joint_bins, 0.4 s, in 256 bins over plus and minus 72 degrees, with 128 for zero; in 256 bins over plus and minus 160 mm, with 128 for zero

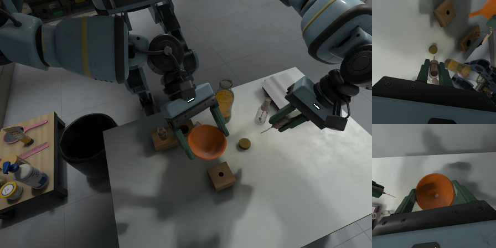R joints 120 16 -104 92 31 -61 -96, 661 -1 170, 68 17 -71, 24 -97 1, 87. L joints 103 20 -52 41 82 -94 -39, 659 201 128, -23 -45 -87, -73 -51 46, 23. Torso joints 162. Base. Camera 862 -95 565, -56 14 -82, 35 93 -8

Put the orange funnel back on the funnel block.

121 115 127 99 128 142 122 200 128 128 128 128 128 128 128 30 128 128 128 128
